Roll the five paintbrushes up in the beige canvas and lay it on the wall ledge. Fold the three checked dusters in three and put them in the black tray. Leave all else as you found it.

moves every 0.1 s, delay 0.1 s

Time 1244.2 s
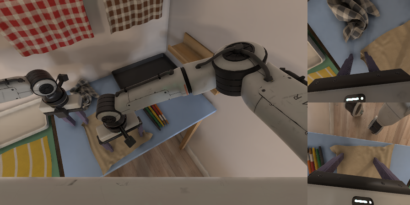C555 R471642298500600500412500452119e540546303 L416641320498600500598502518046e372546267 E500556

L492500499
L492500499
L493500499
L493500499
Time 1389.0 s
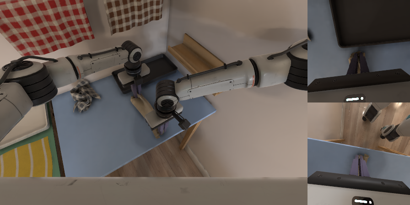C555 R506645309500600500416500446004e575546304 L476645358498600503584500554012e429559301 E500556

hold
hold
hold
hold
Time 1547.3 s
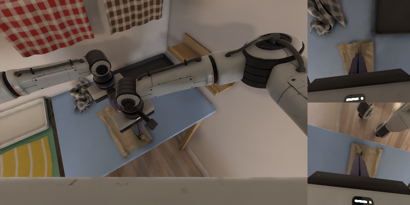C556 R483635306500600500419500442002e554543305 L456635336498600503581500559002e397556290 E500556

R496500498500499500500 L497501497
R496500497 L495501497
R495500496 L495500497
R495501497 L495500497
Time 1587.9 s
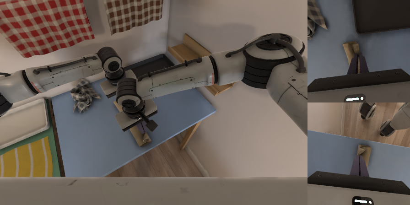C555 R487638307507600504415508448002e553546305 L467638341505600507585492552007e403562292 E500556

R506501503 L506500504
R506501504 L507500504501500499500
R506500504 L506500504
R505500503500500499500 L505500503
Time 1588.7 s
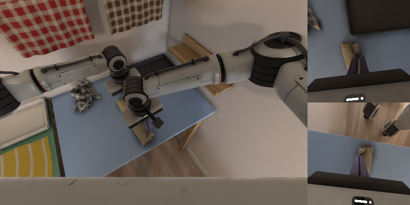C555 R492638310509599506415510448002e557546306 L472638344507599509585489552007e407563293 E500556

R501500501
hold
hold
hold
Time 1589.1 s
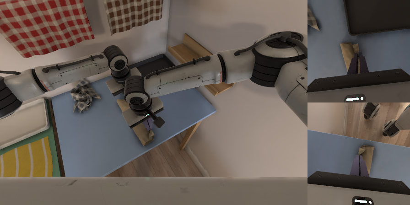C555 R492638311509599505415510448002e557546306 L472638345507599509585489552007e408563294 E500556

hold
hold
R501500501 L501500501
R503500502 L502501502
R505500503500499500500 L504501502
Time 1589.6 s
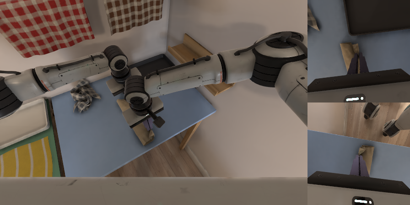C555 R493638311509599505415510448002e557546306 L472638345507599509585489552007e408563294 E500556

R505501503 L505501503
R506501503 L505501503499499500500
R506502503500499500500 L504501503
R505502503 L503502503
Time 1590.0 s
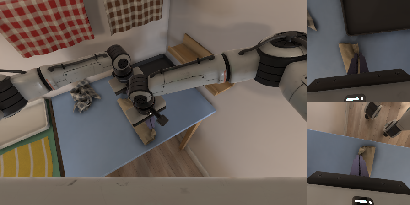C555 R495639312508599506416510447002e559546306 L474639346507599508584490553007e410563295 E500556

R503504502499500501500 L502504502500500501500
R502505501499500502500 L501505500499500502500
R501506500498500502500e504501500 L500506499498499503500
R500507499498500502500 L499507499498500503500
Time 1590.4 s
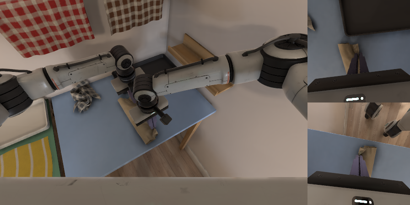C555 R496640313506600504416508447002e562547305 L475640347505600507584492553007e413563295 E500556

R499507499499500502500 L498507499498500502500
R499507500499500502500 L498507499498500502500
R499507500499500502500 L498507499
R499505499499500502500 L498505499499500501500
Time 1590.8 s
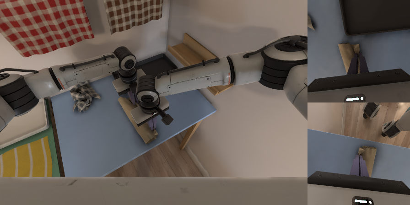C556 R498640314504600502415504448002e565544305 L477640347502600504585497552007e417561298 E500556

R499503499 L498503499
R499503499 L500502500499500500500
L500502500
hold
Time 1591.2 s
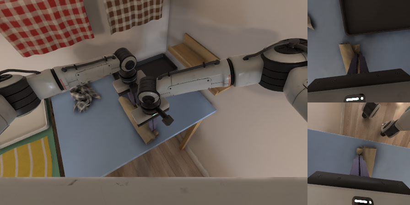C555 R497641313502600501415503448002e565545305 L476641347501600502585498552007e418561298 E500556

R500501500
hold
R501501500499500501511 L500500501500500500507
R503501502 L502500502
R505501503500500500526 L504500503500500500521
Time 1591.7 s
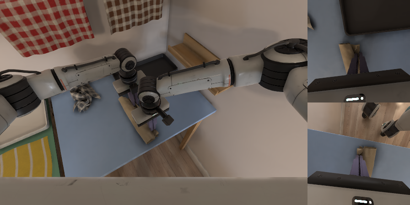C556 R497641313502600501415502448002e566546305 L476641347501600502585498552007e418562298 E500556

R507501504 L505500503
R507501504 L505500503
L504499502
hold
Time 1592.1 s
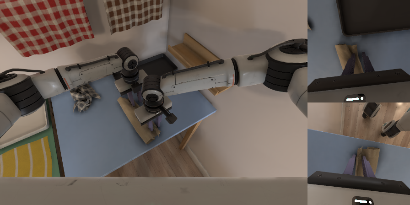C556 R500641315502600501415502448028e568546305 L478641348501600502585498552028e421562299 E500556

hold
hold
hold
hold
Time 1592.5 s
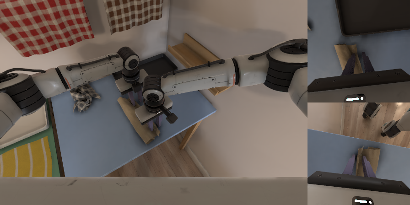C556 R500641315502600501415502448028e568546305 L478641349501600502585498552028e421561299 E500556

hold
hold
hold
hold
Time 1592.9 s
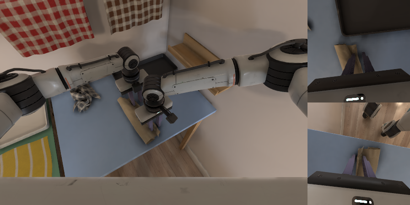C556 R500641315502600501415502448028e568546305 L478641349501600502585498552028e421561299 E500556

hold
hold
hold
hold
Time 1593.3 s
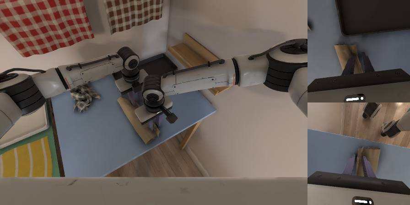C556 R500641315502600501415502448028e568546305 L478641349501600502585498552028e421561299 E500556

hold
hold
hold
hold
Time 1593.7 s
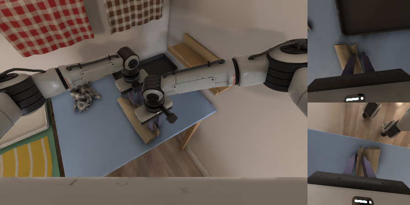C556 R500641315502600501415502448028e568546305 L478641349501600502585498552028e421561299 E500556

hold
hold
hold
hold
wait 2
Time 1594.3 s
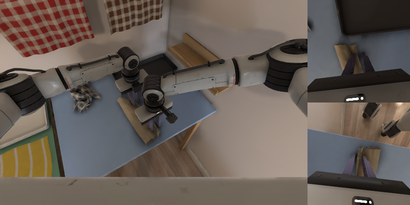C556 R500641315502600501415502448028e568546305 L478641349501600502585498552028e421561299 E500556

hold
hold
hold
hold
hold
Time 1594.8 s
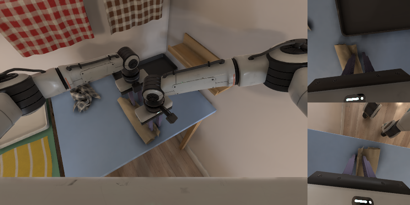C556 R500641315502600501415502448028e568546305 L478641349501600502585498552028e421561299 E500556

hold
hold
hold
hold
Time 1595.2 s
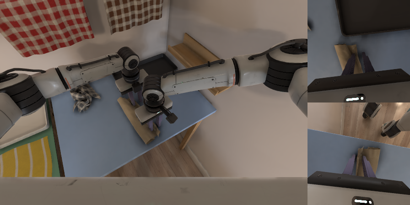C556 R500641315502600501415502448028e568546305 L478641349501600502585498552028e421561299 E500556

hold
hold
hold
hold
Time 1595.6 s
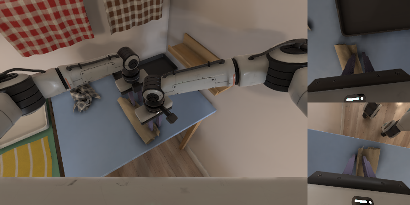C556 R500641315502600501415502448028e568546305 L478641349501600502585498552028e421561299 E500556

hold
hold
hold
hold
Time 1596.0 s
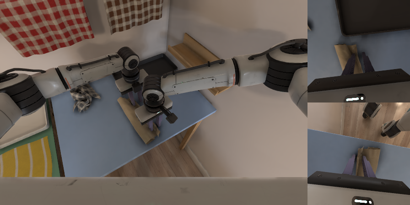C556 R500641315502600501415502448028e568546305 L478641349501600502585498552028e421561299 E500556

hold
hold
hold
hold
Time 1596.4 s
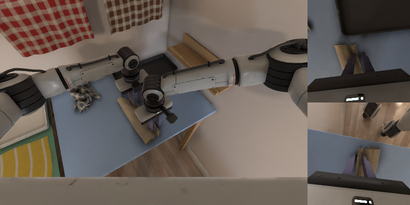C556 R500641315502600501415502448028e568546305 L478641349501600502585498552028e421561299 E500556

hold
hold
hold
R500500500500500500506 L500500500500500500503
R502500500500500499500 L499498500501500500503
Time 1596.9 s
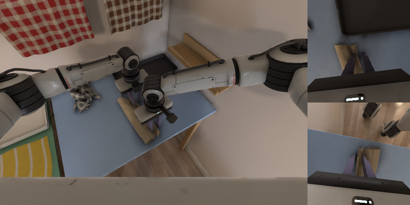C556 R500641315502600501415502448028e568546305 L478641349501600502585498552028e421561299 E500556

R503501500501500498500 L498497500503500500503
R503501501
R502500501 L499502499
R503500502 L499503499
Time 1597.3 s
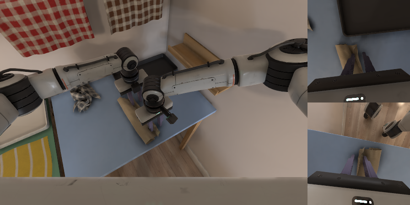C555 R501641315503600502415504448034e568545305 L478640349501600505585496552031e419561299 E500556

R503500502500500500497 L499503500e500497501
R504500502 L501502501
R505500503500500500495 L505501503
R506500503 L507500504
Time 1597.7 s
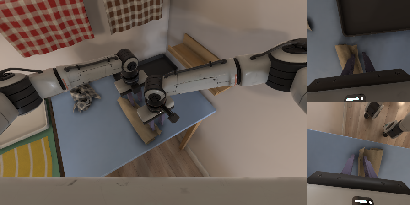C556 R503642316503600502415504448034e569545305 L478642349501600505585497552031e419561299 E500556

R506500503501500499500 L507499504
R506500503 L506500504
R506500504501500499495 L507500504
R506500504 L507500504501499499500
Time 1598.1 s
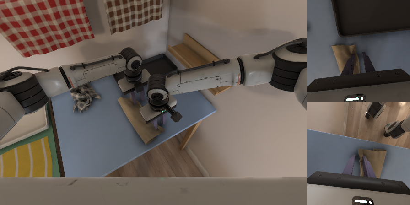C556 R505642317504600503415505448024e571545304 L481642350501600505585497552031e423561300 E500556

R506500503 L506500504
R506500503500500499500 L506500504
R506500504500500499495 L507500504
R506500504 L507500504
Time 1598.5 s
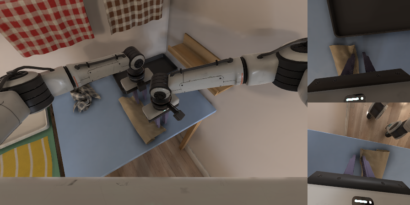C556 R508642319505600503415506448019e572545304 L484642352502600505585496553031e426561300 E500556

R506500503501500499500 L506499504
R504496502 L504496503
R501492501 L501493501
R500491500 L500491500
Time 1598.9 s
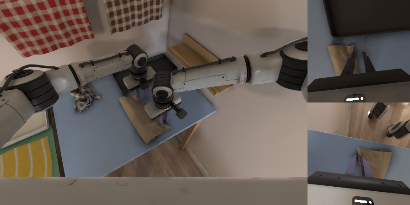C556 R510640320506600504415507448019e574544304 L486641354502600505585496553031e429560301 E500556

R500491500e501491501 L500491500
R500494500
L500498500
hold
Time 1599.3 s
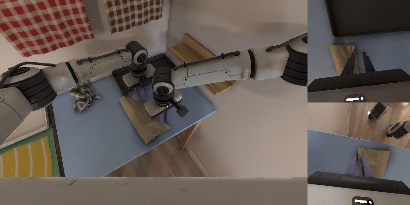C556 R510637320506600504415507448019e574541304 L486638353502600505585496553031e428559301 E500556

hold
hold
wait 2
R499499499 L499499500
R498498498500500500507 L497498500500500500504
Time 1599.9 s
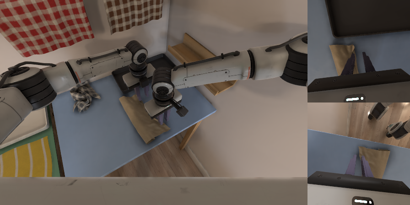C556 R510637320506600504415507448019e574541304 L486637353502600505585496553031e428559301 E500556

R497496496 L493496500500500501500
R495495494500500500514 L491494500500500501509
R494493492 L489493499500500502500
R493492491500500500507 L487492499499499502507
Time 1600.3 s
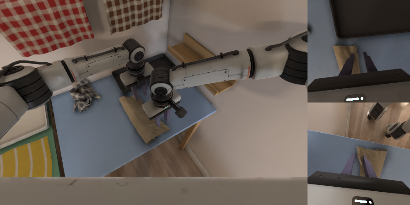C556 R508635318506600504415507448033e573540305 L483635353501600506585497553040e426558301 E500556

R492493490 L485493499499499502500
R490495489499499501507 L484494498500499502505
R488497486499498502500 L481497497500499501500
R487499483498498502507 L479499497499499500505
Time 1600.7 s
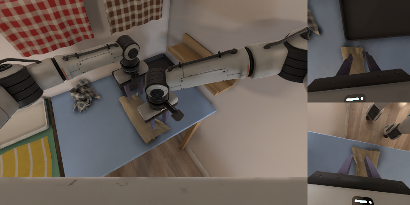C556 R504633313505600504415506447047e571539305 L476632353498600505584499554050e422557301 E500556

R486500482498498502500 L477501496499499500500
R485501482498498502506 L475502496500498501505
R485502483498498502500 L477502496
R488502486499498502500 L481501497500499500500
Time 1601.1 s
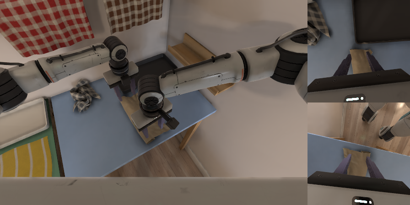C556 R498633305502600501417502444060e568541305 L466633351497600505583500556060e413557298 E500556

R492501490499499502500 L487501498
R495501493 L492501499e493496498
L496500499
R499500499
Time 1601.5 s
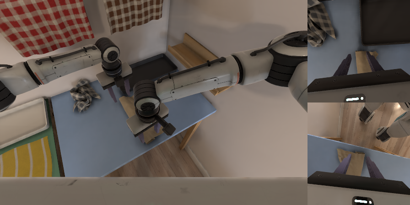C556 R495633301500600500418500443060e566542305 L460633350497600505583500556060e408556296 E500556

hold
hold
L501501500
R500502500 L501502500499500500497
R500504499500501500500 L501504500498501499500
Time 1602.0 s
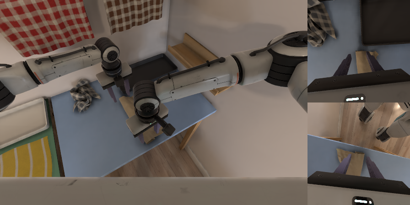C556 R495633301500600500418500443060e566542305 L461633350497600505583500556060e408556296 E500556

R499505499500502500500 L502505500498502499500
R499505499500503500500e498501500 L502505500499502499500
R499504498500503500500e498500500 L502505499499503499500
R500503499e499500500 L501504499
